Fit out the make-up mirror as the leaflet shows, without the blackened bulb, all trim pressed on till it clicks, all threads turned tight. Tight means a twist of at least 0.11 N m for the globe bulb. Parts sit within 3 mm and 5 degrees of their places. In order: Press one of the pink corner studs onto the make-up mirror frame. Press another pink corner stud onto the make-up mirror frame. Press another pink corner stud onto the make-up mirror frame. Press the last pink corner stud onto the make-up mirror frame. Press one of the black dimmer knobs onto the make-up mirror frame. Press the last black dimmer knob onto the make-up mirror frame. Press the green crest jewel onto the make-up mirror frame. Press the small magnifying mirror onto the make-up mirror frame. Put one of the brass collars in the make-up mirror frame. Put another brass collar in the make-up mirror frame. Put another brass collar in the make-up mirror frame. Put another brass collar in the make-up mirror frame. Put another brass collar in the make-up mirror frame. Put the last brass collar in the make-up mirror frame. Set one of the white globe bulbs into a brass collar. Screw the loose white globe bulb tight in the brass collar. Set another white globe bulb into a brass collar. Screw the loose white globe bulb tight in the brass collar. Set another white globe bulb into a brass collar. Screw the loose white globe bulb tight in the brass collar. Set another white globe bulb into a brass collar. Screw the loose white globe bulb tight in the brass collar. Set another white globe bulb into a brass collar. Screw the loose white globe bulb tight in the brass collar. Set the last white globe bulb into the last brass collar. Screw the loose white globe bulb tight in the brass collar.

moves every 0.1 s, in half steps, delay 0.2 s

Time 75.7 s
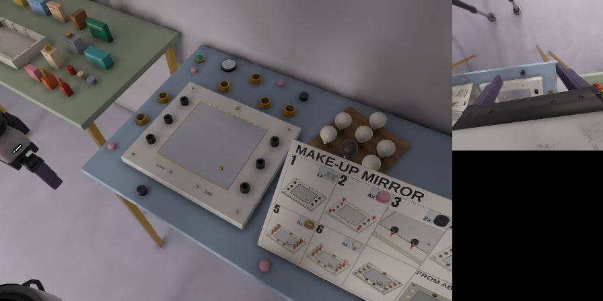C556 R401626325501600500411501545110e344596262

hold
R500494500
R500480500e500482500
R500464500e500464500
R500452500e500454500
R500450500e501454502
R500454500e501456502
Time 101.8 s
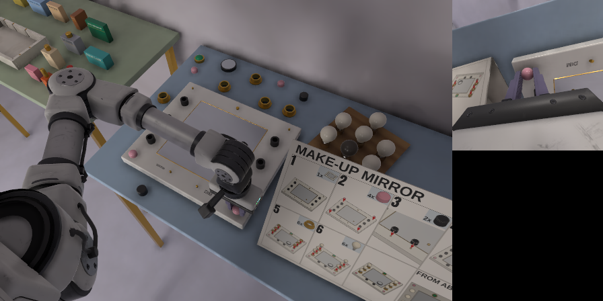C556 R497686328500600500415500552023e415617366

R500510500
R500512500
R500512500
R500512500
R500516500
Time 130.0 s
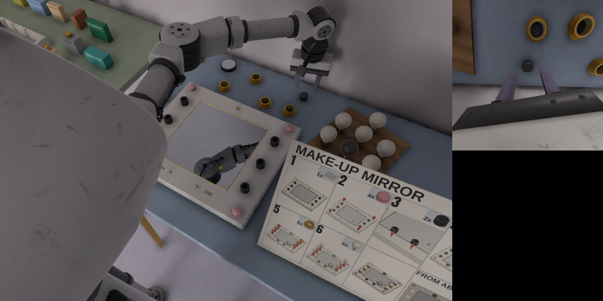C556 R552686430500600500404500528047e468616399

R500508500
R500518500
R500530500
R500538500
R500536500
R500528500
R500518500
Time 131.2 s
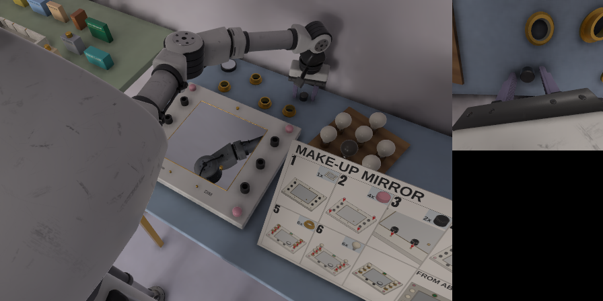C556 R552696430500600500404500528047e469621398

R500500500500500500460
R500500500500500500460
hold
R500500500500500500460
hold
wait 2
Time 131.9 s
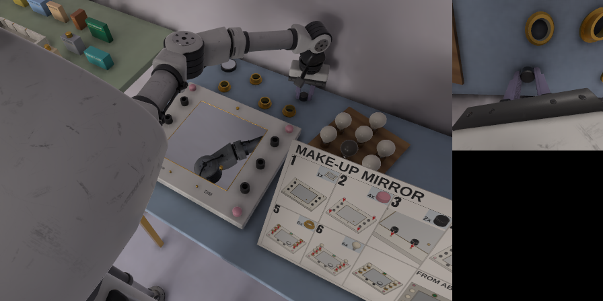C556 R552696430500600500404500528027e469621398

R500492500
R500480500
R492464495
R478448488e461480510
R454448474
R428460460
R410472450
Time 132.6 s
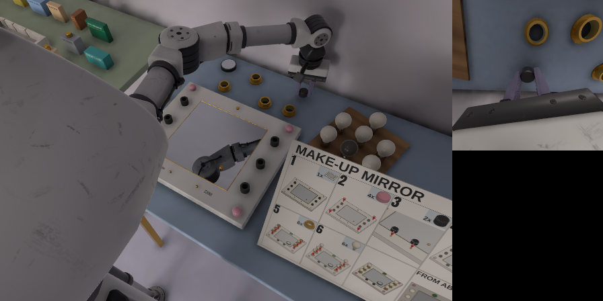C556 R550690429500600501404500528027e466618399

R403478445
R399482442
R399486442
R399488442
R397492443
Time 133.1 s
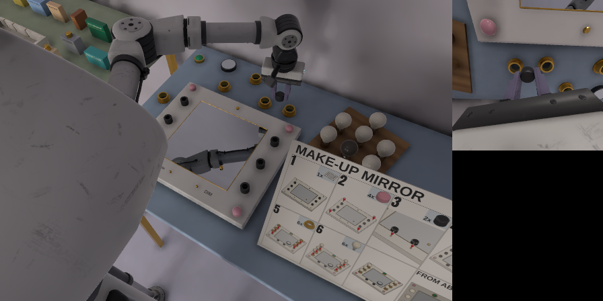C556 R525681414501600501404500528027e433612401

R397496443e399496473
R399498442e400498467
R402500443e406498462
R406502447e409496459
R421504455
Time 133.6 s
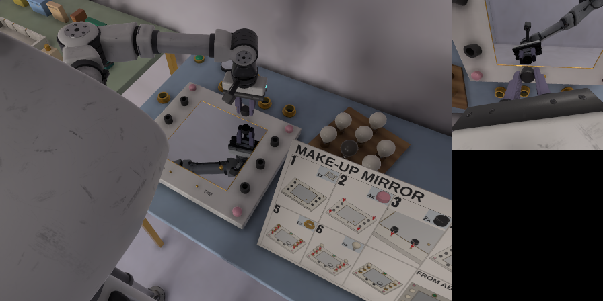C556 R499679399501600501404500528027e407610393

R439504465
R458504477
R474502485
R488502491
hold
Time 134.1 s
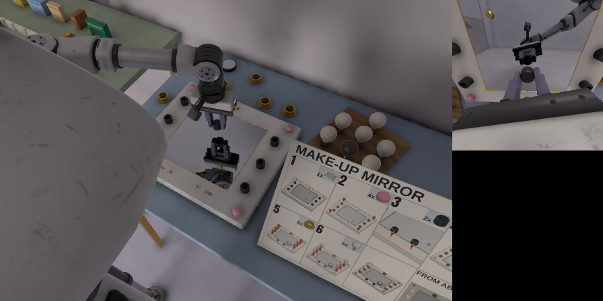C556 R482679389501600501404500528027e392610385

hold
hold
B496499500
R498500501 B486496500
B471491499
B458487498
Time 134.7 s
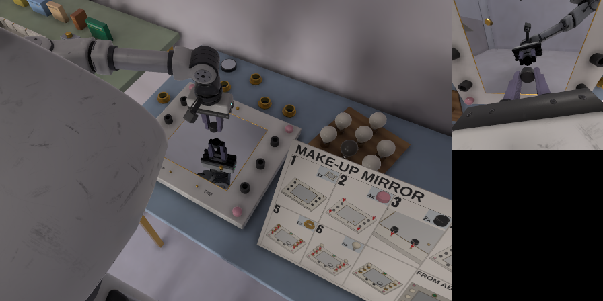C556 R481680388500600500404500528027e391610382

B448485498
B444484498
B444483498
B449484498
B459487499
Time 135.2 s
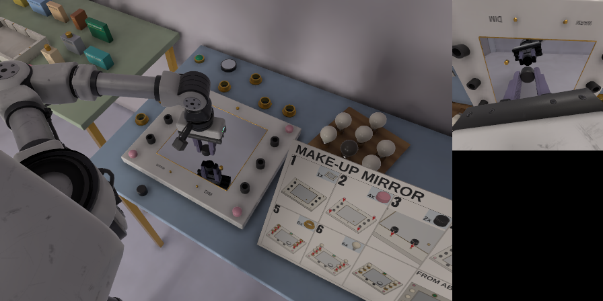C556 R476680366500600500404500529027e386610362

B472492499
B487497499
hold
R501502502
hold
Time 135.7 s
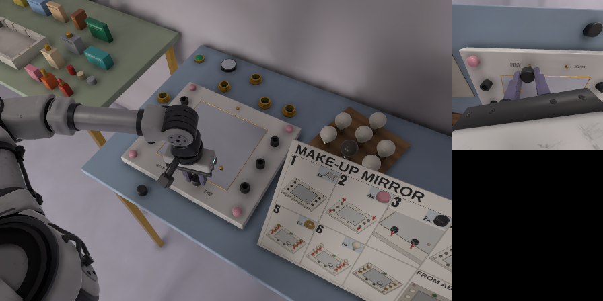C556 R471679346500600501404500529027e382610343

hold
hold
hold
R499502503
R500502504500502500500
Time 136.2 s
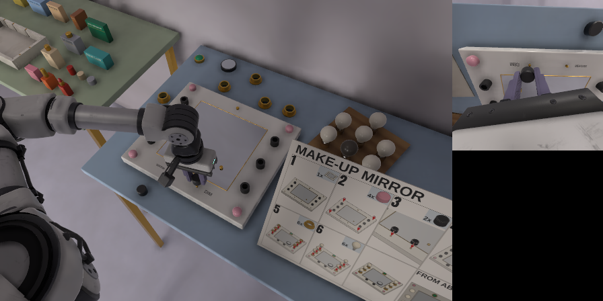C556 R471680347500600500404500529027e382610343

R500502507500516500500
R499504510500530500500
R497504511500532500500
R498502508500528500500
R499502506500518500500
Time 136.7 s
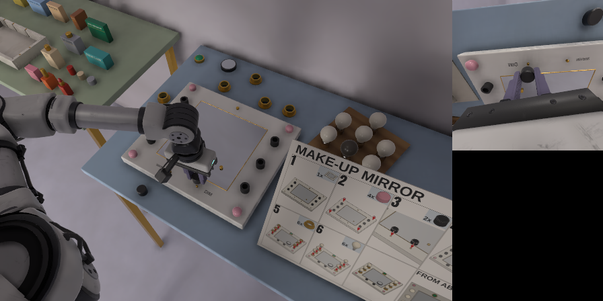C556 R471680348501600500409500542027e382609343

R499502503500510500500
hold
hold
hold
hold
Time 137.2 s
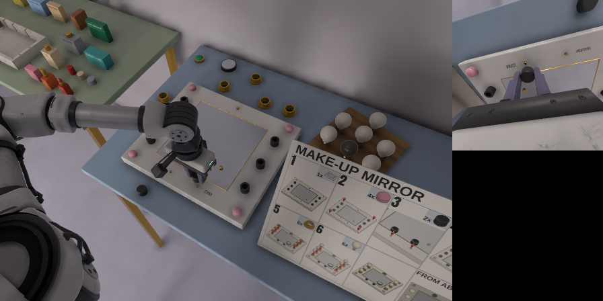C556 R471681349501600500415501553027e382609343

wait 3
R499502498
R498508494
R495514489
R496516486
R496514490
R498514497
R499512498
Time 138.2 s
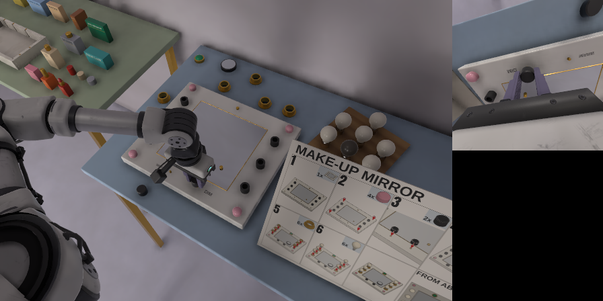C556 R470684347501600500415501553027e381610343

R500510500
R500510500
R500510500
R500512500
R500512500
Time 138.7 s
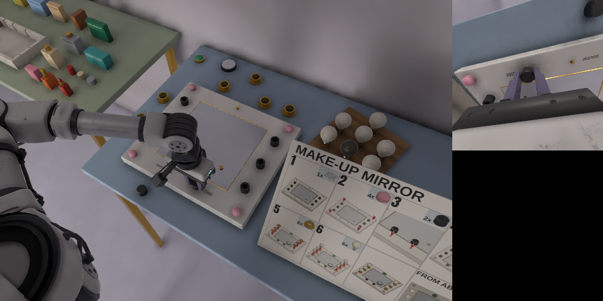C556 R470687347501600500415501553027e381611343

R500512500
R500514500
R500520500
R500524500
hold
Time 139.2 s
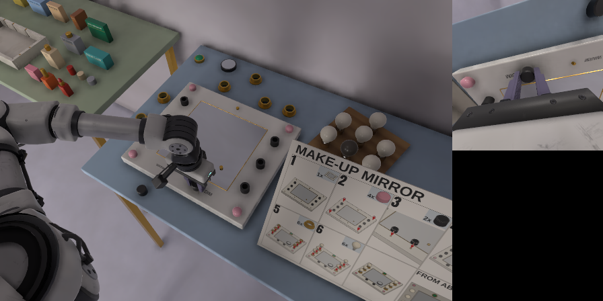C556 R470688347501600500415500553027e381612343

hold
R501512502
R501506502
R500502500
R500498500e499506498
hold
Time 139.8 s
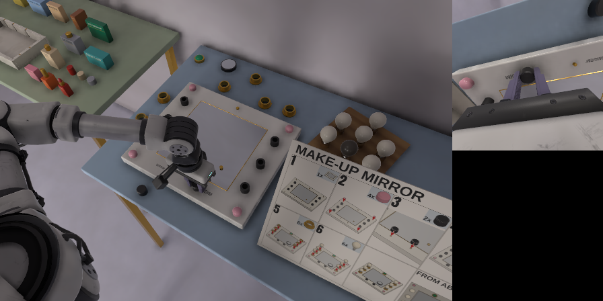C556 R470689347501600500415500553027e381612343

hold
R501496502500500500521
hold
hold
hold
R500498500
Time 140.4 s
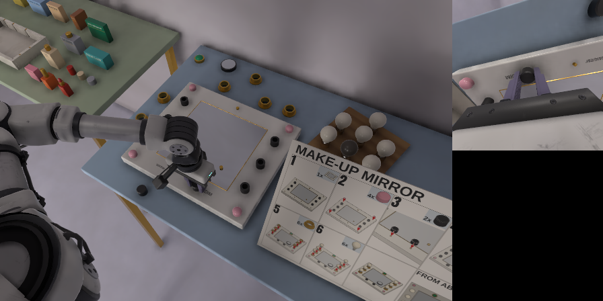C556 R470689347501600500415501553027e381613342

hold
R500500500
R500488500
R497474499
R487460499500490500500
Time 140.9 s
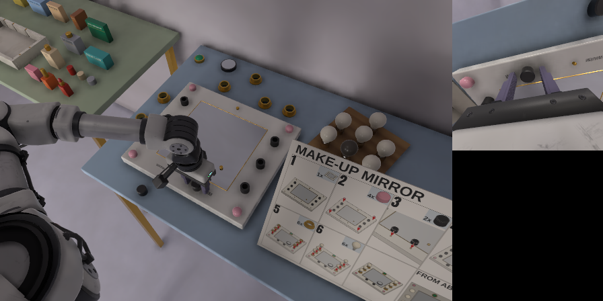C556 R470687347501600500415501553048e381613343

R472452501500480500500
R442466501500476500500
R414488502500476500500
R401506504500476500500
R399514505498476501500e427502411
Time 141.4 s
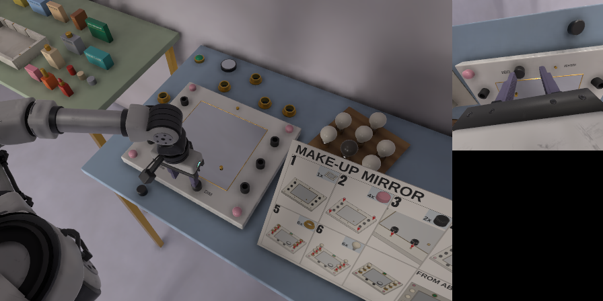C556 R459679347501600501408501538048e370607333

R405520503498476501500e435508411
R414522502500476500500
R430522502501478502500
R449520501501482502500
R469514503500488500500
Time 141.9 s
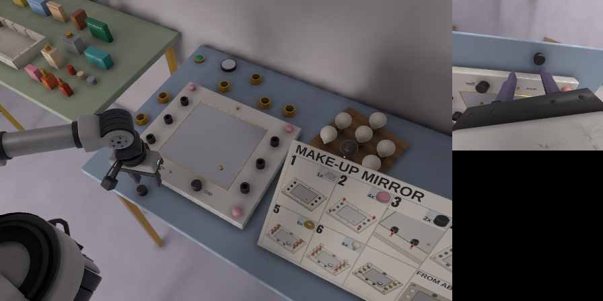C556 R435684348501600500402501518048e354608311

R482508502
R493504500
hold
R500500500
hold
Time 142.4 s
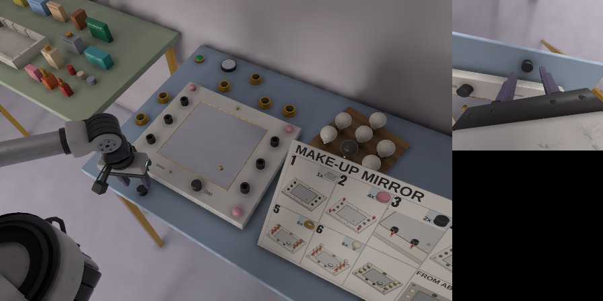C556 R431686348501600501401501513048e352608307

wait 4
R500508500
R502518499
R502530499
R502536499
R500534500
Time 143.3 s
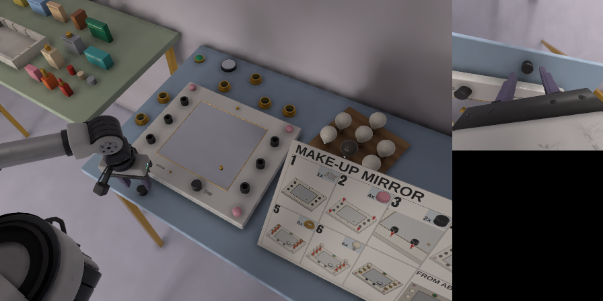C556 R431689348501600500401501513048e352610307

R500528500
R500520500
R501512502
hold
R500502500
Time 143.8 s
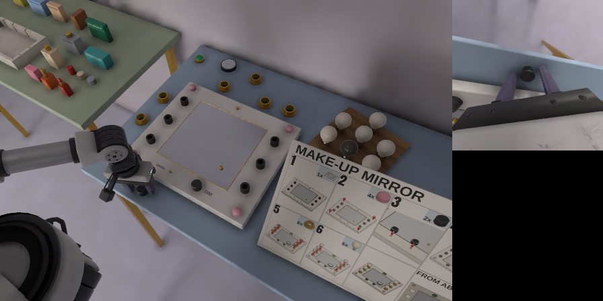C556 R431696348501600500401501513048e353613308

hold
hold
R500500500500498500460
R500500500500498500460
R500500500500500500460
hold
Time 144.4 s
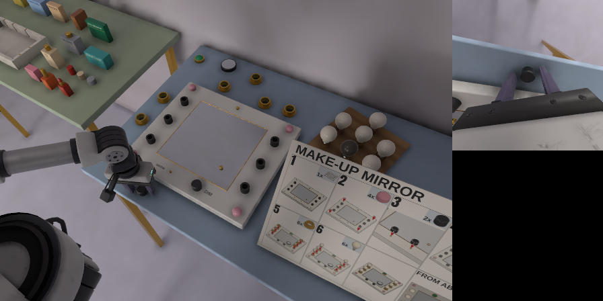C556 R431696348501600500401501512048e353613308

R500500500500500500466
hold
R500498500
R500488500e502500499
R500476500e501496497
R507460503500504500500
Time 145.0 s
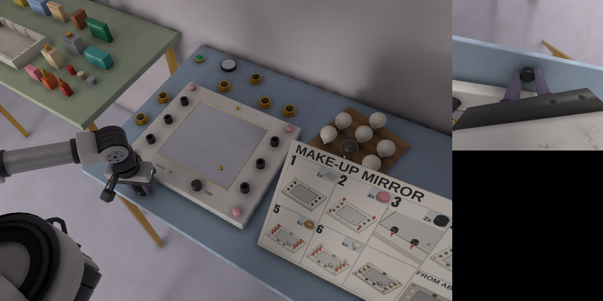C556 R431696348501600500401501512027e353613308

R514448510500506500500
R534446524500506500500
R553452535500506500500
R564468542498506501500
R565482544500506500500
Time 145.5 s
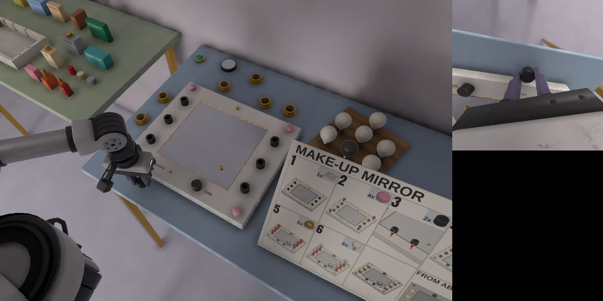C556 R436684351501600501401500516027e357607315

R554492537
R540498527502504499500
R525500517500504500500e520512525
R514498510e511510517
R508498505e503506505
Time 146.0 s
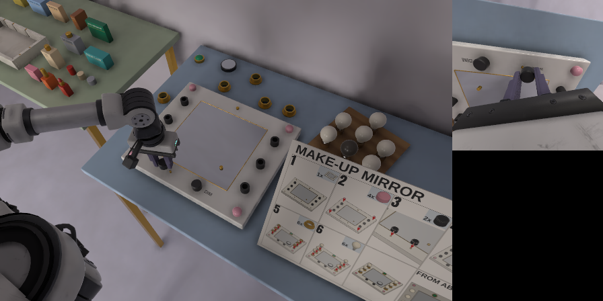C556 R449681360500600500402500520027e366607328

Re501500502
hold
hold
hold
hold
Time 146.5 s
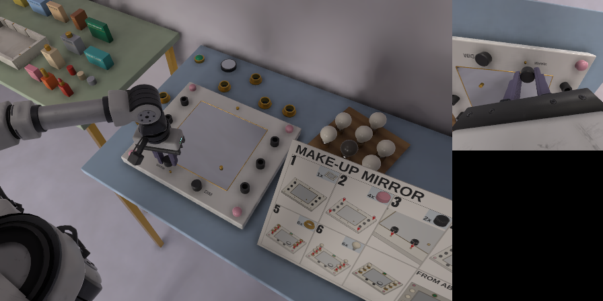C556 R451680361500600500402500521027e367608330

hold
R500504496
R500510493
R500514488
R500518486
R501518490
R500514496
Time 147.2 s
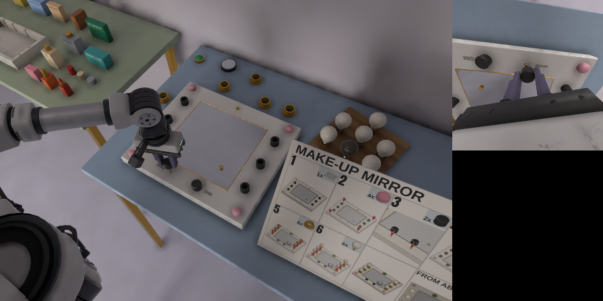C556 R451683360500600500402500521027e367610330

R499510498
R499510498
R500510500
R500512500
R500512500
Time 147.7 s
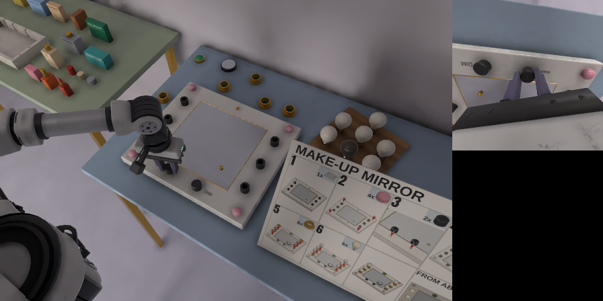C556 R451686358500600500402500521027e367611330

R500512500
R500512500
R500514500
R500520500
R500524500
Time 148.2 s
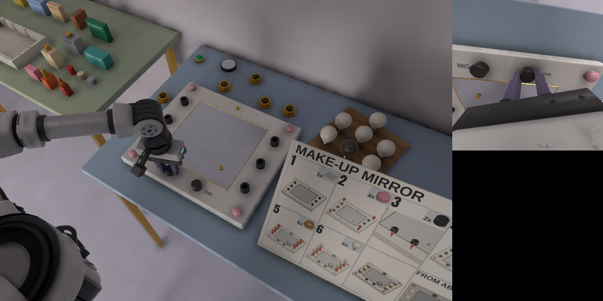C556 R451688358500600501402500521027e367612330

hold
hold
R500512500
R500508500
R500502500
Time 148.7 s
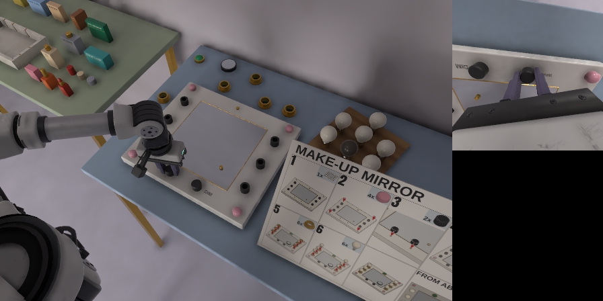C556 R451689358500600501402500520027e367612330

R500498500
hold
hold
R500498500500500500531
hold
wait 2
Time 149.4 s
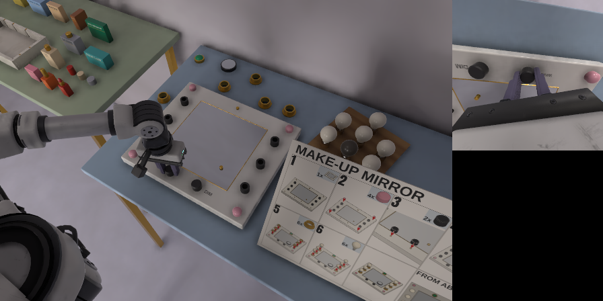C556 R451689358500600501402500520027e367612330

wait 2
R500500500
hold
R500494500
R500482500
R499466506
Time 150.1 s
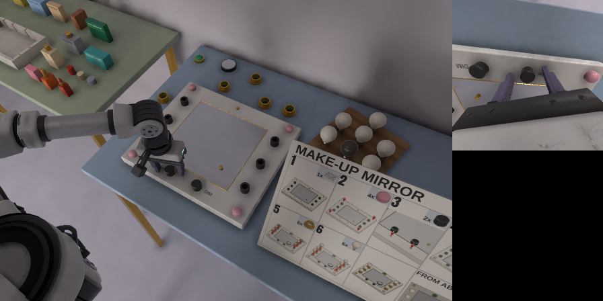C556 R451688358500600500402500520058e367612330

R498452515
R496452538
R495464567
R495476590
R494484599
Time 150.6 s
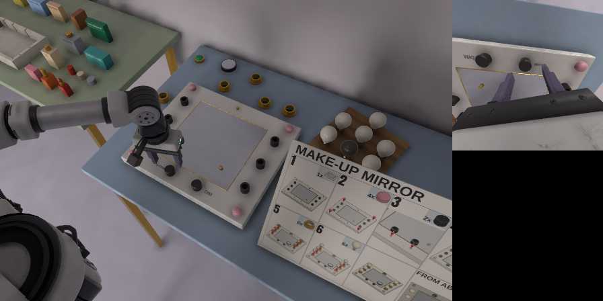C556 R450678364500600501402500520058e368606331

R492490600e531508530
R492494600
R493496601
R493498601
R493500601
